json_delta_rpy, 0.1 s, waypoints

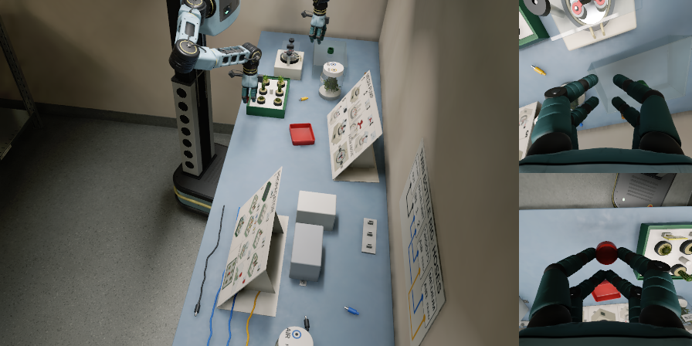R 321 -238 181, 0 0 -100, -25 97 0, 24, tips 19 -18 130, 19 22 131, -19 5 130, -19 -6 130. L 435 320 201, 2 -1 -100, 4 100 -1, 19, tips 19 18 131, 19 -18 131, -19 -18 131, -19 17 131. Base. Camera 990 -1766 1425, -26 65 -71, 92 39 2

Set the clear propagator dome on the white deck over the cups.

{"right": {"position": {"x": -0.1, "y": -0.3, "z": -0.1}, "rotation": {"roll": -0.2, "pitch": -0.1, "yaw": -0.3}, "grip": 0.09, "thumb": {"thumb_x": 0.0, "thumb_y": 9.4, "thumb_z": -3.4}, "index": {"index_x": 0.0, "index_y": -16.8, "index_z": -6.2}, "middle": {"middle_x": 0.0, "middle_y": -13.3, "middle_z": -7.2}, "ring": {"ring_x": 0.0, "ring_y": 13.0, "ring_z": -7.5}}, "left": {"position": {"x": 31.4, "y": 57.1, "z": -0.6}, "rotation": {"roll": 0.3, "pitch": 0.7, "yaw": 12.5}, "thumb": {"thumb_x": 0.0, "thumb_y": 0.1, "thumb_z": 0.0}, "index": {"index_x": 0.0, "index_y": -0.1, "index_z": 0.0}, "middle": {"middle_x": 0.0, "middle_y": 0.3, "middle_z": -0.1}, "ring": {"ring_x": 0.0, "ring_y": 0.6, "ring_z": -0.1}}, "base": {"forward": -0.1, "left": 0.2, "turn_left": 0.0}}
